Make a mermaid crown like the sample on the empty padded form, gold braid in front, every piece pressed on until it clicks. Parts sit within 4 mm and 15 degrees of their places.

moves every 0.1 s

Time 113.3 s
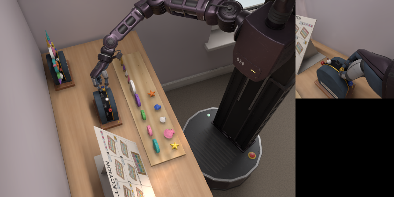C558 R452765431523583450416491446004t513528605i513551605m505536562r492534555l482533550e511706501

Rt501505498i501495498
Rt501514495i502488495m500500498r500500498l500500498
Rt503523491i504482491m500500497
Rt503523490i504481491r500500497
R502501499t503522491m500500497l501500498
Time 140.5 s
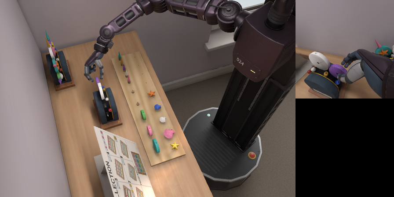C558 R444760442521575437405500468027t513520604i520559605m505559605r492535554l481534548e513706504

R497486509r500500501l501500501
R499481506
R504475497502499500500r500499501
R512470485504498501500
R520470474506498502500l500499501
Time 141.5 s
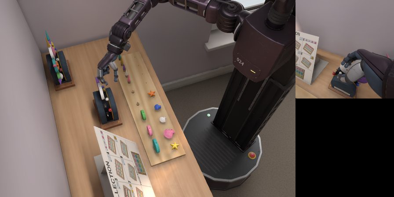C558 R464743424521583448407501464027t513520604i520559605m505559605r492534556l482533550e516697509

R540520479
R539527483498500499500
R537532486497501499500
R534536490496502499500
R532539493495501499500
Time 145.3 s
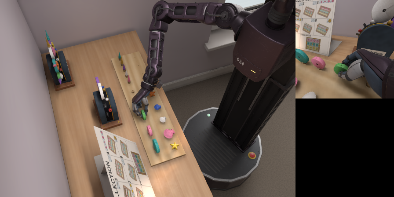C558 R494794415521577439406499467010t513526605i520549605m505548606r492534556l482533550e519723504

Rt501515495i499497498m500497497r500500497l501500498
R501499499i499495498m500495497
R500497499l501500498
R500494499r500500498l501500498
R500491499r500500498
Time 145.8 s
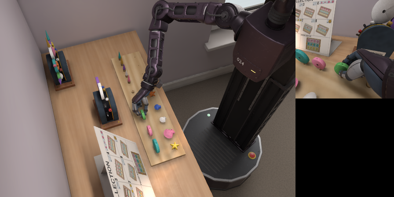C558 R494793415521577439406499467008t513530604i520550605m506549605r492533553l483533547e519723504

R501488499r500500498l500500498
R501486499
R501484499503500500500t500511497r500500498l500500498
R500482498508500501500
R500482495513500502500
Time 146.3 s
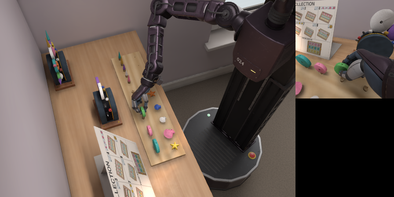C558 R494785415520580443406500467008t513530604i520550605m506550605r492533550l482533545e516716504

R500483494516500503500t501511496r500501498l500501499
R500484493518500503500e487486484
R500485492518500503500e486487480
R498487490518500504500e487493477
R497488489519499504500e487495474
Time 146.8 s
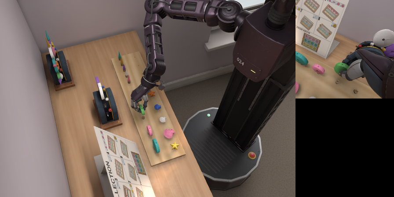C558 R493778412515594471405505468008t513530604i520550605m506550605r492534548l482534544e510710496

R495490489519499504500
R493491489518499505500
R492493488517499505500
R490494487518499506500e490493463
R489496486518499506500e491489460
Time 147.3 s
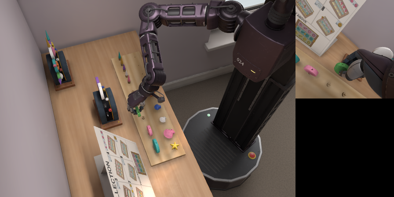C558 R488774407507600504405507468008t513530604i520550605m506550605r492534548l482534544e504707478

R487496486517499506500e493486459
R485497486517498507500e496487458
R483499486517498508500e499489456
R481501485516499508500e502491455
R478502485516499508500e505492454
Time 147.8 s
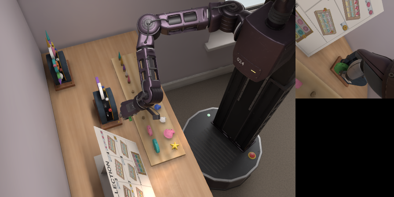C558 R479773401494594535405506468008t513530604i520550605m506550605r492534548l482534544e502701455

R476503485516499509500e508495454
R473504486516499510500e512500454
R472504488513499509500e513506462
R474505490508499506500e512509474
R480506495
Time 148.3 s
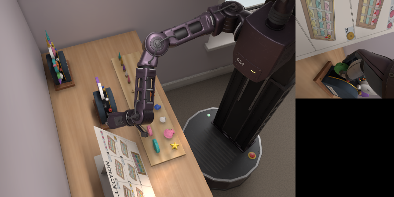C558 R465775395481581556405501468008t513530604i520550605m506550605r492534548l482534544e508702434

R486505500
R492503502
R497501502
hold
hold
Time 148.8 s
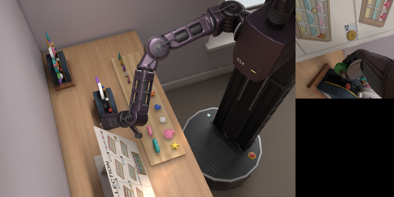C558 R459776395480580557405500467008t513530604i520550605m506550605r492534548l482534544e509704433

hold
R501499505499499503500
R501499509498499505500
R501499509498499504500
R501500506
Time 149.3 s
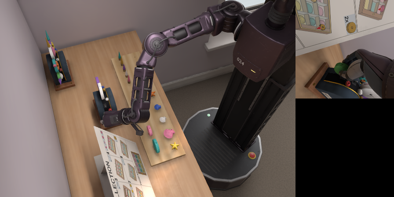C558 R459777398476580554406495466008t513530604i520550605m506550605r492534548l482534544e507703436

R500500504
R499500503
R500500503
R500500503
hold
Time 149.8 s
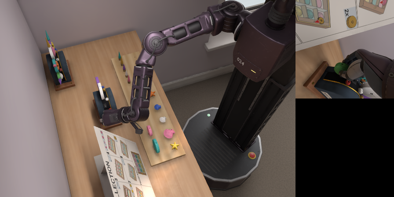C558 R458777400476580555406494466008t513530604i520550605m506550605r492534548l482534544e506703438

hold
hold
R500500503t502517494i499492497m499492497r500501500l500501499
R499501507t503521491i498489496m499489495
R498501509t503522491r500501499
R498501508l500501500
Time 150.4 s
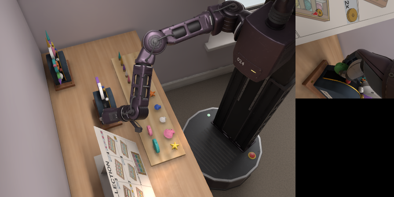C558 R458777402476580555406495466007t513530604i520549605m506549605r492535548l482534543e506703440

R498501508r499501499
R497502510
R497503510
R498502508
R499501504
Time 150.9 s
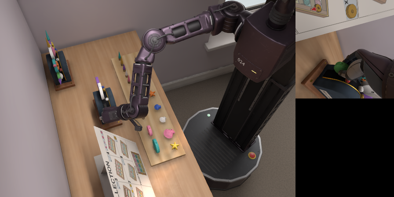C558 R458777403475580554406494465006t514530604i519549605m506548604r491536547l482535543e505703441

R501500500
R501500498
R501500498t501522490
R502499498
R502499497
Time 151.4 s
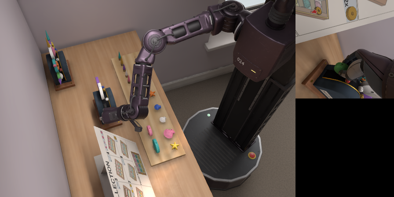C558 R458777402476580555406495466006t514530604i519549605m506549605r491536547l482535543e506703440

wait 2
Rt501517494i499492497m499492497
R501499498t500506498i500497499m500497499
Rt500499500i500501500m500501500
Rt500497500i500503500m500503500
Rt500496500i500505500m500505500
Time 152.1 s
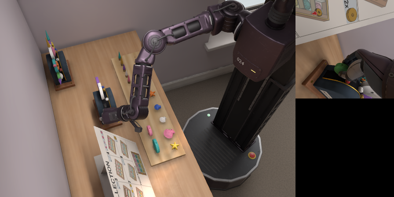C558 R458777402476580555406495466011t513527604i519550605m506550605r491536547l482535543e506704440

Rt500492500i500509500m500509500r500500503l501498502
Ri500507500m500507500r500499503l500499502
Rt500496500r500498506l500499503
Rr500500503l500499502
Rr500500503l500500502
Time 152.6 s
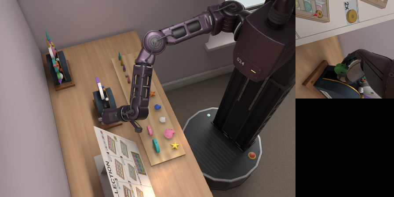C558 R458777401476580555406495466026t513520604i519558605m506559605r491534552l482534546e506704439

Rl501499503
R502499498r500500502
R503498495l501499502
R505497491r500500501l500500502
R506496488
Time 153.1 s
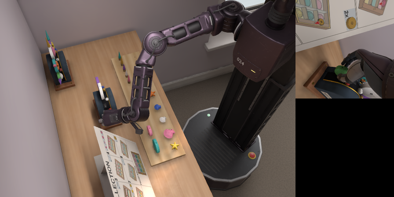C558 R459777399476580555406495466026t513520604i519559605m506559605r491535554l482533549e506704438

R507496485r500499501
R507496484e506497486
R507496488495499500500e501493497
R506494493490498500500e495491511
R508493497486497500500
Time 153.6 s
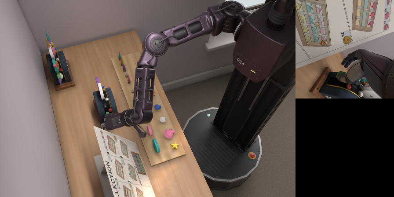C558 R462775392475585546407491465026t513520604i519559605m506559605r491534555l482533550e507702436

R511492497483496500500
R514490497482495499500
R517490496482495498500
R519490496482496498500
R522490496482495497500
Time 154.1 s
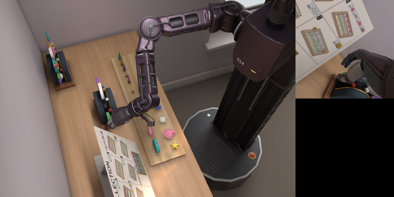C558 R470770389474596514410481462026t513520604i519559605m506559605r491534555l482533550e503698450

R525491495483495496500
R527492494483495495500
R530494493483496494500e499503517
R533496492484496492500e499502515
R538500489486497490500
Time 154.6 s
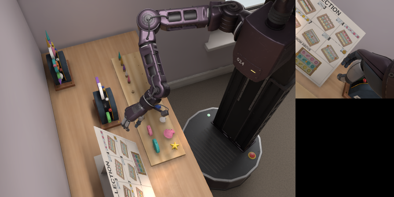C558 R486767385486597482410480461026t513520604i519559605m506559605r491534555l482533550e501698461

R543505487487498488500
R543512485490500486500
R541518484493502485500e503517487
R533521487496503487500e503514486
R522522491499504490500
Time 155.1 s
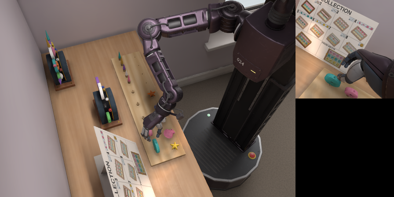C558 R505774377507595469407495464026t513520604i519559605m506559605r491534555l482533550e503707458

R512518495500502494500
R506511498
R502505500
R501502500
hold
